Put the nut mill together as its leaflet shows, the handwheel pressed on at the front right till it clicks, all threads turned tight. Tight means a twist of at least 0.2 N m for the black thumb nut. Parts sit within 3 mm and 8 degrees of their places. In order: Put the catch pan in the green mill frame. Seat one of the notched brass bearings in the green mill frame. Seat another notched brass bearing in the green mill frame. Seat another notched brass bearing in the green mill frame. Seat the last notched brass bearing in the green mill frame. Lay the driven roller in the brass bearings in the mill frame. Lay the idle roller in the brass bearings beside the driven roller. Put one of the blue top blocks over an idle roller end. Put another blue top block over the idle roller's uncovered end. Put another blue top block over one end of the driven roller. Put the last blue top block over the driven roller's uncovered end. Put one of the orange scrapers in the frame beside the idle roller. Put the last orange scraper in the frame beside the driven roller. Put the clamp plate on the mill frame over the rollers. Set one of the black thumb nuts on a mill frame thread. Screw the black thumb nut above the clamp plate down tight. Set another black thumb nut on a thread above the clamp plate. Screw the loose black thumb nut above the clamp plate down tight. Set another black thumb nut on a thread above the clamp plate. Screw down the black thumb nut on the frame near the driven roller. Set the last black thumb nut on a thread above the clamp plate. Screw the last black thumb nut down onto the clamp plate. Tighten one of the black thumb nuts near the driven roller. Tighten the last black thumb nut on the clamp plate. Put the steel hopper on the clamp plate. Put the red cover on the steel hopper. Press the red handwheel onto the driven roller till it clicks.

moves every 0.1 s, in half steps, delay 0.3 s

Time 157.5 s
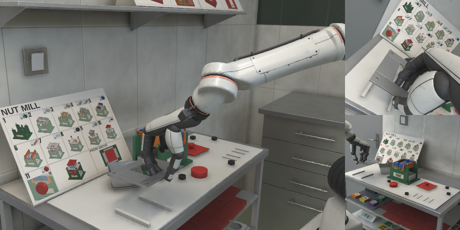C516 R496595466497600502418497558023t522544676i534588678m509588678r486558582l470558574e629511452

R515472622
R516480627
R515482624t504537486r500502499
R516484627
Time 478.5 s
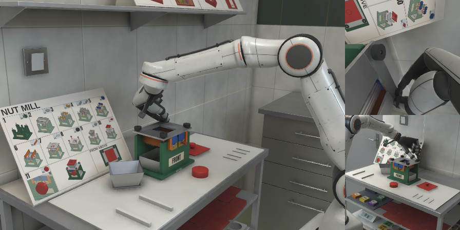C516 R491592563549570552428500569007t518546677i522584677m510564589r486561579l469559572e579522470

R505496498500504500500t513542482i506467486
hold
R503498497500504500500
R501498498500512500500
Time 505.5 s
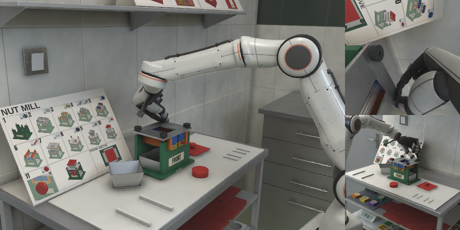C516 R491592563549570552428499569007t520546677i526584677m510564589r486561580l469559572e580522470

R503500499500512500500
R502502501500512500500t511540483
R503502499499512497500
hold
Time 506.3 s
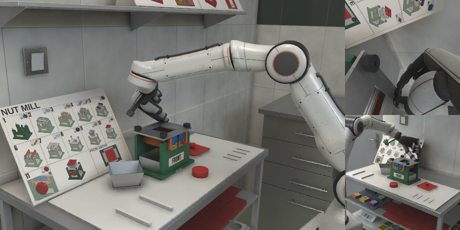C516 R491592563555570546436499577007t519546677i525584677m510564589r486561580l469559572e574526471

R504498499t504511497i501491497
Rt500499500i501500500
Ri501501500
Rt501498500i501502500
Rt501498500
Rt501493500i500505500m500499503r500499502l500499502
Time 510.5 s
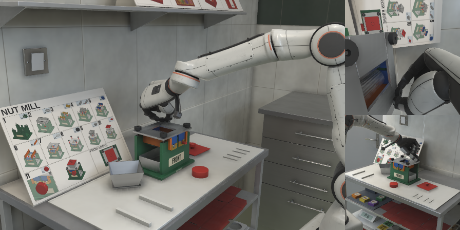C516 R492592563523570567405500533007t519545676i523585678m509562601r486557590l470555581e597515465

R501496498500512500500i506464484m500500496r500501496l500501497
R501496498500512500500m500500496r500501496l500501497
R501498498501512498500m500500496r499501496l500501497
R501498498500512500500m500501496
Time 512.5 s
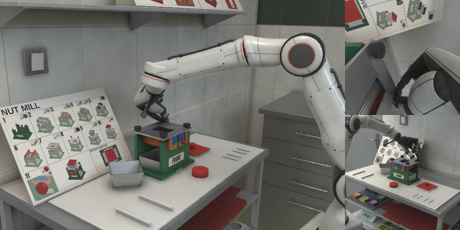C516 R491592563547570554425499566007t520546676i525584678m509564589r485561580l469559573e581521469

Rt511539484
hold
hold
Rt506521494i501482494
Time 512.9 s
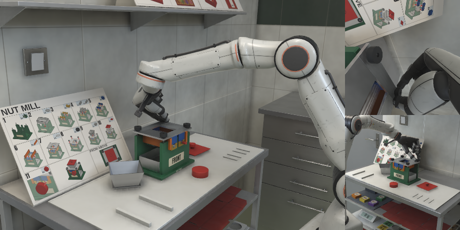C516 R491592564550570550430499571007t520546676i525583678m509564589r485561580l469559573e578523470

Rt499500500i500499500
Rt500499500i500501500
Rt500499500i500501500
Rt501499499i500501499
Rt501497500i500501500
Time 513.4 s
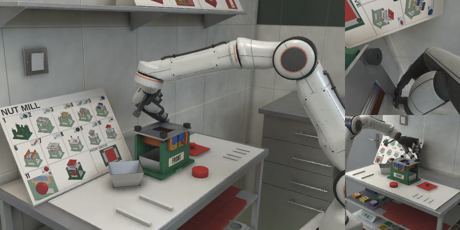C516 R491592563551570550430499572010t519544677i525585678m509564589r485561580l469559573e578523470

Rt502495500i499506500m500498506r500497504l501498503
Ri497507500m500497510r501496505l501497505
Rt503496501i497505500m500497511r500497510l501497508
Ri498501500m499500508r500499507l501499507
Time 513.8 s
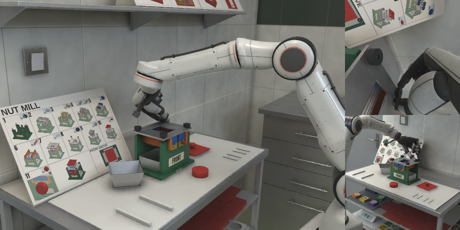C516 R491592563551570550430500572013t519542676i524588678m509564590r485560580l469559573e578523470

Rt503498501m499501506r500499505
R503498499t504498501m500500503r500500503l501500502
R504498499499500502500t504498500m500500503r500500503l500500502
R504498501495500507500t504499500r500500503l500500502
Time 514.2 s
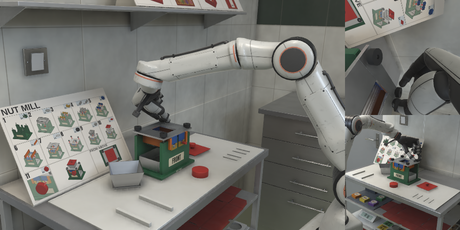C516 R491592563551570550431500572017t520540677i522594678m509562602r486557590l470556582e578523470

R506496502491500512500
R506496502489500513500
R508498501489500513500t504500500
R506498500489500513500t504501500
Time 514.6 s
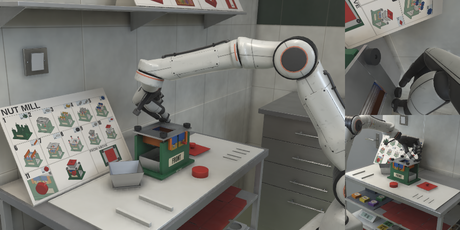C516 R491592563549573547430500572017t521539677i522593678m509561605r486557593l469556584e579523470

R506498500489500513500
R506498502491500514500
R508498503491500514500
R506498502491500514500t505501501
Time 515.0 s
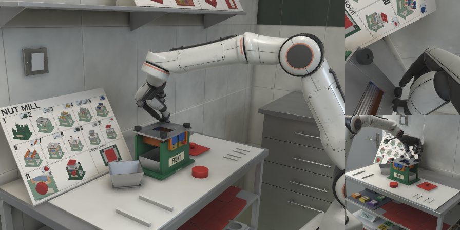C516 R491591563542581541430500572017t521539676i522593678m509561605r486557593l469556584e583521471

R506500502489500513500
R506500500489500513500
R506500500491500514500t505501500
R506500500491500514500
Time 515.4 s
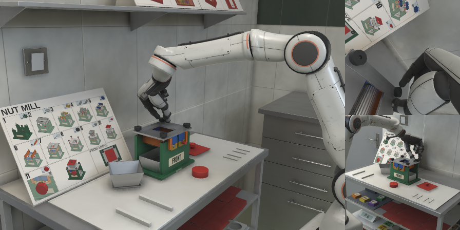C516 R492591563535587535430499572016t521540677i522593678m509561605r486557593l469556584e586519471

R506502502489500513500
R506502502489500513500t505500500
R506500502491500514500m499500501
R506500500491500514500
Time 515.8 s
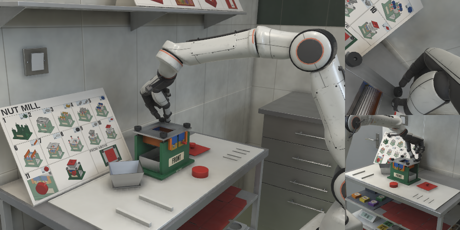C516 R492591563527592528430498572015t521541677i522593678m509561605r486557593l469556584e590518471

R506502502491500514500i500499500
R506502502490500511500
R506502500490500511500t503499501
R506502500491500514500i501500500
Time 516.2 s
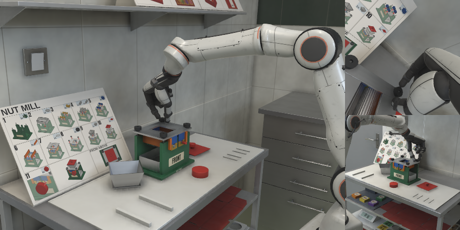C516 R492591563518596521430497572015t522541676i522593678m508561606r486557593l469556584e593517471

R506502500491500514500m499501500
R506502502489500513500t503498500
R506502502489500513500t502497500
R508502501491500512500m499500500
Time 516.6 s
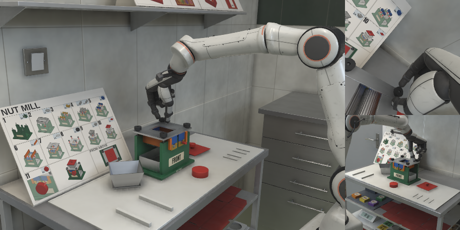C516 R493590563510598514430497572014t523542677i523593678m508561606r486557593l469556584e595516472

R506502500491500512500
R506500500489500513500t500497501m499500500
R506500502490490509500i501500500m499500500
R506500502496472505500
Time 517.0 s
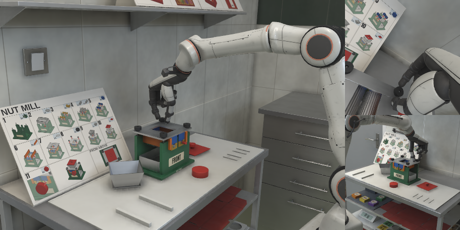C516 R493591563501600507431496572015t523541676i523593678m507562605r486557593l469556584e597516472

R506500502499460502500t499498500i501500500m499500500
R506500502499458502500t497498500i501500500m499500500
R504500501499468502500m499500500
Rt497499500m499500500
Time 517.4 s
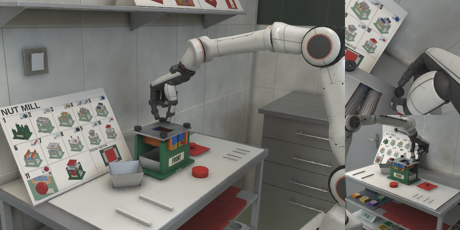C516 R493591563497600502419496559016t524540677i525593678m506562606r486557593l469556584e598516474

Rm499500500
Rt498500500i501500500m499500500
Rt498500500m499500500
R503500499502500501500t499505500i500497500
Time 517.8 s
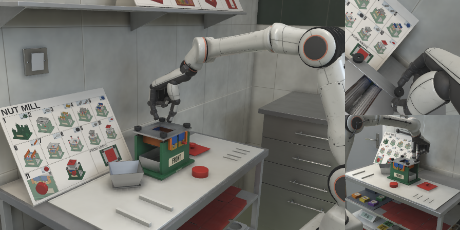C516 R493591564496600501412496547017t522539677i527593678m505562606r486557593l469556584e598517477

R504502501503500497500
R504504501503502497500t500506500
Rt500505500i499502499m499500500
R503506499503508499500t500505500i500502499
R503506499503522499500t500506499
R501506498500534500500t500506500i500503500m499500500
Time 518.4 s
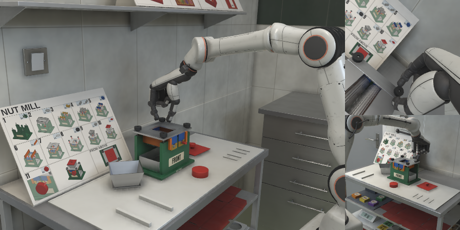C516 R493591564497600503412497548013t521543677i527592679m505562605r486557593l469556584e598517476

R499506497500538500500t501506500i500504500
R498506495502538501500m498500500
R498506495502538501500t502506500i500504500
R497506497502538501500t503509497i501494498m499500499r500500499l501500499
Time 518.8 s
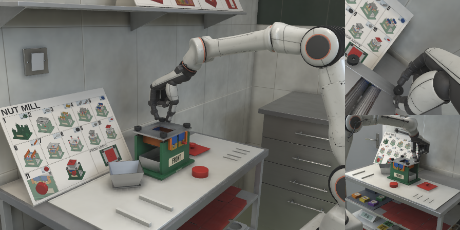C516 R494591564499600503422497563009t520548677i528595678m504562605r486557593l469556584e598516474

R497506497503536499500t505521492i503480495m499500496r500501496l501500497
R496506499503536499500t507534485i505467489m499499495r500500496l501501496
R496504501502538501500t508536484i504469489m499499495r500500496
R494502500502532501500i498473489m501499495r500500496l501501496
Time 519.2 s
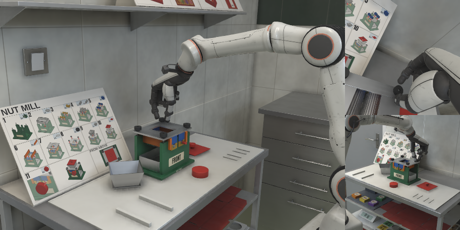C516 R494591563499600503443497582005t518552677i529596677m503562605r486557593l470556584e597516472

R495500502503520499500i489483493m503500495r500501496
R498500506503512499500t512531486i488490496m503500495r500501496l500501497
R500500506503508499500i489489495m503500496r500501496l500501497
R505500510501508498500i492485494m502500496r500501496l500501497
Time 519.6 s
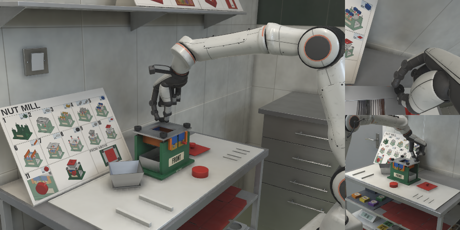C516 R493591562500600503464497593000t513558674i542577673m503561598r486557587l470557579e594517471

R508500513501510498500i495483493m502501496r500501496l500501497
R510502514501510498500i495483493l500501497
R510504512501510498500t517527489i495485493m501502498r499502498
R510506512501512498500t516522492i494489495
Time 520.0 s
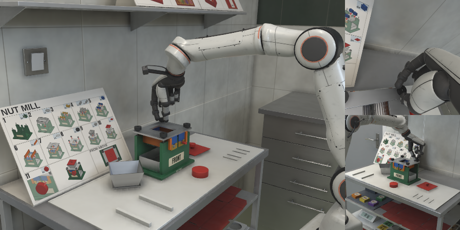C516 R492591561500600504470497595000t507559672i533581674m506561593r486558583l469558575e592517471

R514510514501512498500t513517495i496487495m501501500
R518508515501512498500t515518494i497486494l501499501
R520508516501512498500i498485494m501500500r500501501
R521510514503514497500t516519493i498484493
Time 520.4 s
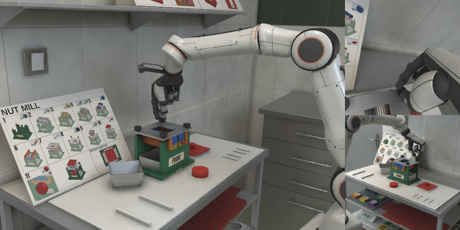C516 R490590561500600503476497597000t508567670i529580674m508563590r486560580l469559573e590518472

R522510514503514497500t517520492
R522510514501514496500t518521492i499483492r500500499
R524510515501514498500
Rt519523491i500482491m500501499l500501499
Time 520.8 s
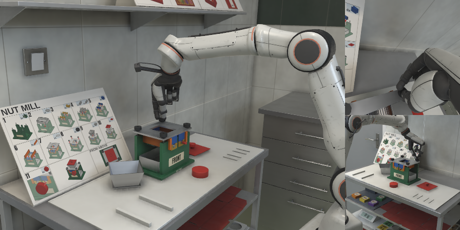C516 R490590561500600503483497598000t506567670i527579675m509563590r486561581l469559574e588519472

R525510513503508497500
Rt519524490i500481490r500501499
hold
R527508514
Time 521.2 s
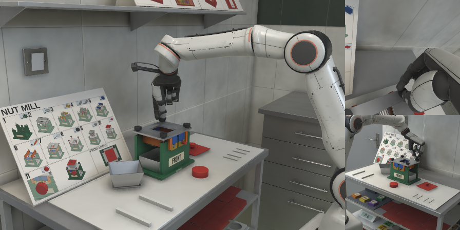C516 R490590561500600503488497599000t505567670i527579674m509564590r486560580l469559573e587520473

Rt517520493i501483492m500500501l501500501
Rt513502500i498495498m500498507r500498505l500500503
Rt508482505i495508503m500498512r500495508l502496507
Rt507474506i494514504m500501511r500498507l502495508
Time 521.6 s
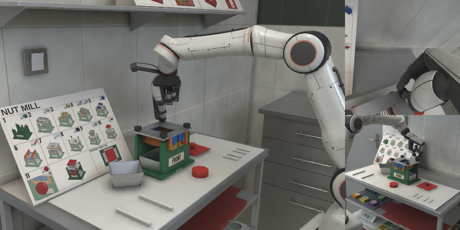C516 R489590561500600503489497599000t505567670i527579674m509564590r486561580l469559573e587520473

Rt509472506i493517504m500500509r500499504l501497508
R528508510501504496500t512470507i493522504r500500503
Rt516470507i492524504r500500503l500500502
Rt510495502i491526505r500500503l500500502
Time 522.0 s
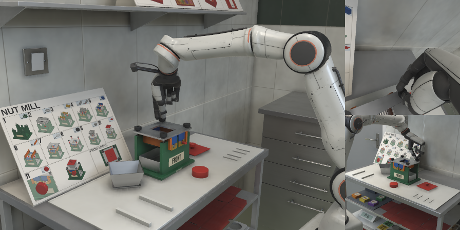C516 R489590562500600503488497599000t507558670i527577675m509563602r486558588l470555581e587520473

Rt504505500i490528505r500500503
Ri490530505r500500503
R529506513499500496500i489532505
R529504513499490496500t499502500i488532504
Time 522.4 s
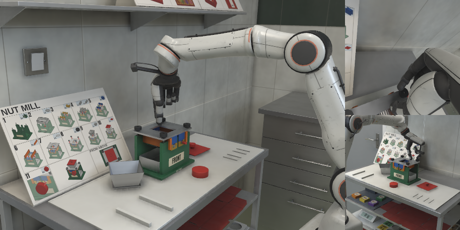C516 R489590561499600504488496599015t523535677i525581674m509562605r486557592l469555584e588519473

R531504515502476494500i488533504
R530506517502458494500i488533503
R516504508501444498500i497502500
R503500497500442500500i502481498
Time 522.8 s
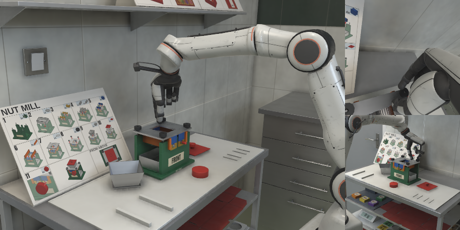C516 R491590562501600504477496597022t522540677i519605680m509562605r486557594l469555585e591518472

R503500497500446500500i503477498
R504500501501448503500m500500501
R504498501501448503500i501493499
R506500502499450502500t499498501
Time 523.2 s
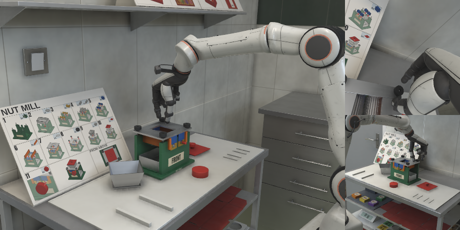C516 R493591563501600503440498580018t522542676i520600679m509562605r486557594l469555585e597516472

R504500501499450502500
R504500501499448502500t498498501
R504500501499452504500t498498500
R504500501499462504500t498498500i500499500m499500500
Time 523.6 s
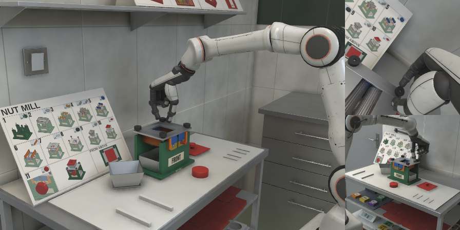C516 R494591564499600504414497551015t522541677i521594678m509561605r486557594l469555585e598517475

R502500501499472502500i501499500
hold
hold
hold
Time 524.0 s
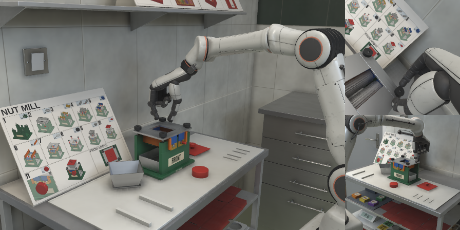C516 R493591564497600504403497524016t521540677i522594678m508561605r486557594l469555585e596519481

R504502501497502501500t500505500i500495500
R506502502496504501500
R504504501t500506500i500498500
R503504499500504500500t500506500i500499499
R503504499500516500500t501506500
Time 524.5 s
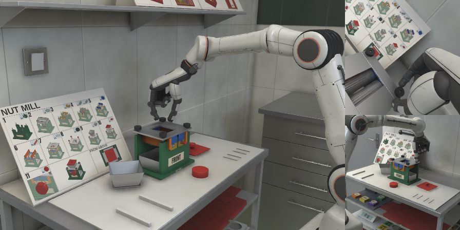C516 R494591564497600502403497524014t521541677i522592679m508561605r486557594l469555585e596519481

R503506499500530500500t501506499m499500500
R501506496500536500500t501506499
R501504496502538501500t501506500i500499500
R499504496502538501500t502500500
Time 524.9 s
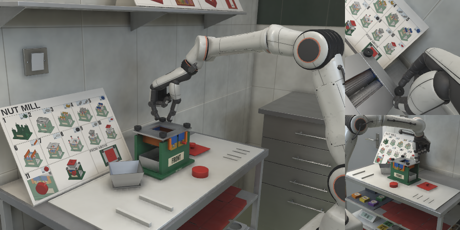C516 R494591564497600501406497533009t520547677i523593678m508562605r486557594l469555585e597518479

R499504496502538501500t504513496i502484496m500500498r500500498l501501498
R498504495502538501500t506526490i504470490m501500495r500500496l501501496
R499504496502536501500t507537484i505461484
R499504496500536500500i504463484m501500495r500500496l501501496
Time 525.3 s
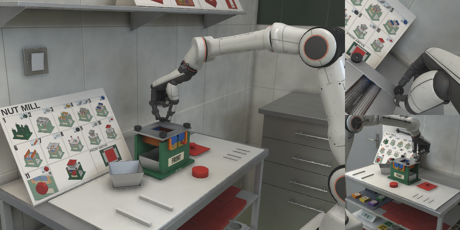C516 R494591564498600502418497558006t519550677i523593679m507562605r486557594l469555585e598516475

R498502495500536500500t508536484i503463484m501500496r500500496l501501496
R496502494502526501500i497463484m501500496r500500496
R497500501504514499500t513534485i488473487m500500496r499501496l500501497
R502498505503510499500t518534485m500500496r499501496l500501497
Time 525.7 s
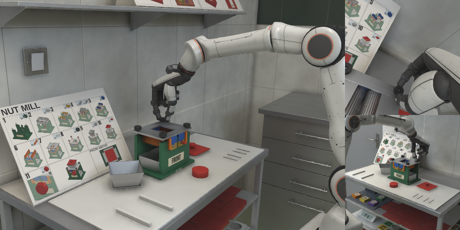C516 R494591564498600502437498578000t518553675i538586677m509562599r486557589l470556580e597516472

R509498510501510498500t514533487m500500496r499501496l500501497
R513500511501510498500t515533486m500500496r500501496l500501497
R515498512503510499500
R517498512503512499500t516534486m500501497r500502498l500501498
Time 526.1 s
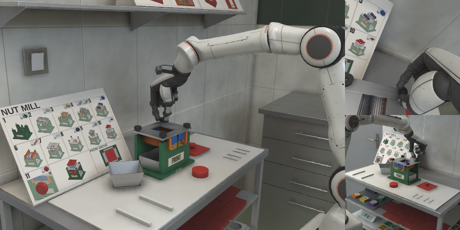C516 R491591561498600502446497584000t510554674i526583676m509562594r486558584l470558576e596516471

R517498512503512499500
R517498512503512499500
R519498513503514499500m500501499r499502499
R519498513501514498500
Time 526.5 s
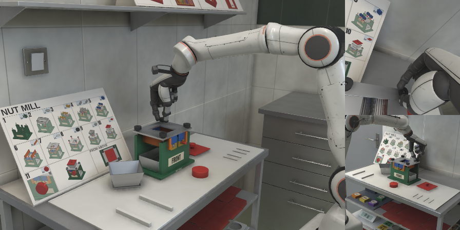C516 R491591562498600502451497587000t508554674i526583676m509562590r486559580l469559573e595516471

R519498513501512498500
R519498513503512499500
R521498514503514499500
R521498514501514498500
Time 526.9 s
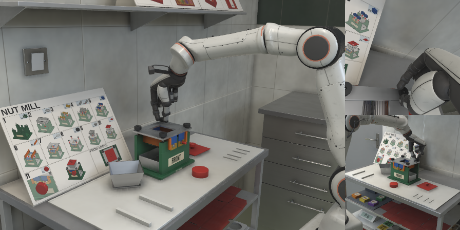C516 R491591562499600502457497590000t507555674i526582676m509564589r485561580l469559572e594517471

R521498514501514498500
hold
hold
Rt519532488i502475488
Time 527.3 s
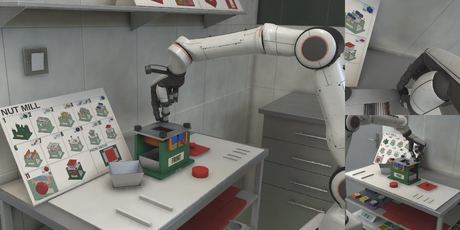C516 R491591562499600502464497593000t506555673i526581676m509564589r485561580l469559572e593517472

Rt517521493i500482492m500499504r500499502l501499502
Rt513501500i496498499m500499508r500498504l501498504
Rt510487502i491510502m500499515r500497512l501497510
Rt511486503i494513503m500499513r500497510l501497509
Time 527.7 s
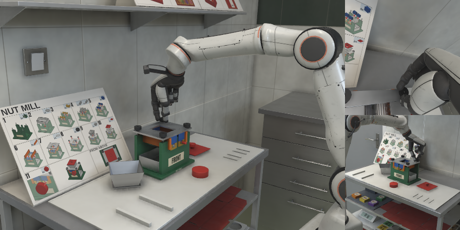C516 R491591562499600502466497594000t508555674i531580675m509564589r485561580l469559572e593517472

Rt511486503i495514503
Rt508488502i495514502r500500503
Rt505491501i495506500r500500502l501500502
Rt501493501i499499500r500500502
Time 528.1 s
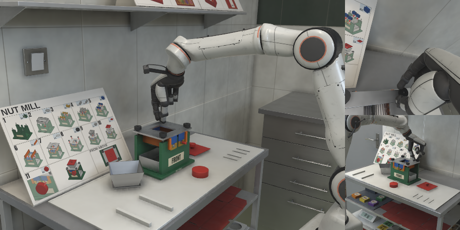C516 R491591562499600503465497594008t519545675i525588678m509562604r486557591l470556582e593517472

Rt500495501i501496500
R501502496t499496501
R501500496502492501500t499497501
R503498497502480501500t498497501
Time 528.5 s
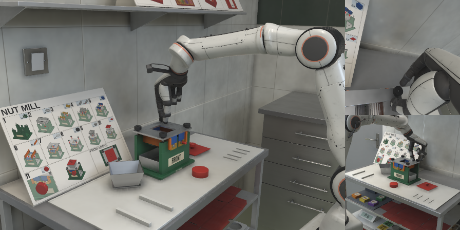C516 R494591564499600503467497594020t525538676i521596679m509562606r486557593l470555585e593517472

R504498499500464500500t498498501
R504498499500450500500t497499500
R504500499500444500500t497501500i500498499
R506500500499448502500i500499499
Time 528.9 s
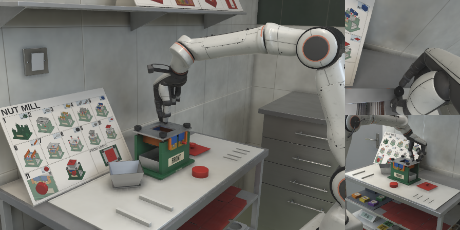C516 R493591563499600503457497590020t524537677i522594679m509562606r486557594l470555585e595516472

R506498502499448502500t498502500
R506498502501448503500t498501500
R504498501501450504500t498502500
R502498501499458504500i499498500
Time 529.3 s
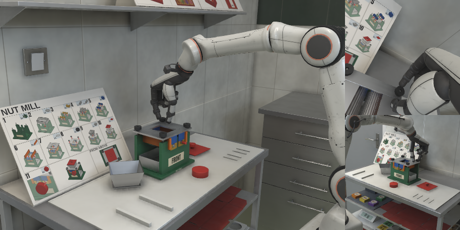C516 R494591563499600502426498567018t522538677i522593678m509562606r486557594l470555585e598516474

R502498501499468502500
R503498499499482502500
hold
Rt500500499
